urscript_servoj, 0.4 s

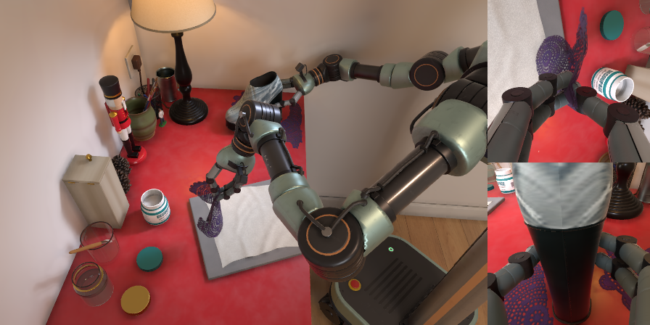R joints 43 -12 31 70 -58 -8, 666 108 90, 30 91 -29, 95 -31 0, 53, tips 0 -35 145, 12 35 147, -12 34 147. L joints -7 70 117 43 -95 -101, 423 528 160, 15 41 -90, 54 73 43, 0, tips 0 5 146, 12 -3 148, -12 -5 148. Torso joints 681. Camera -47 835 889, 52 -43 -74, -64 -77 0
servoj([0.7433, -0.2180, 0.5486, 1.2206, -1.0172, -0.1341]) # right
rq_move(148) # right
set_thumb([0.000, -0.035, 0.145]) # right
set_index([0.012, 0.035, 0.147]) # right
set_middle([-0.012, 0.034, 0.147]) # right
servoj([-0.1190, 1.2238, 2.0410, 0.7491, -1.6497, -1.7682]) # left
rq_move(255) # left
set_thumb([0.000, 0.005, 0.146]) # left
set_index([0.012, -0.003, 0.148]) # left
set_middle([-0.012, -0.005, 0.148]) # left
set_torso([0.681])

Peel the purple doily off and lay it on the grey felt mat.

servoj([0.7439, -0.2181, 0.5486, 1.2200, -1.0182, -0.1335]) # right
rq_move(178) # right
set_thumb([0.000, -0.010, 0.138]) # right
set_index([0.012, 0.015, 0.143]) # right
set_middle([-0.012, 0.015, 0.143]) # right
servoj([-0.1091, 1.2111, 2.0385, 0.7411, -1.6602, -1.7760]) # left
set_thumb([0.000, -0.011, 0.139]) # left
set_index([0.012, 0.010, 0.142]) # left
set_middle([-0.012, 0.008, 0.142]) # left
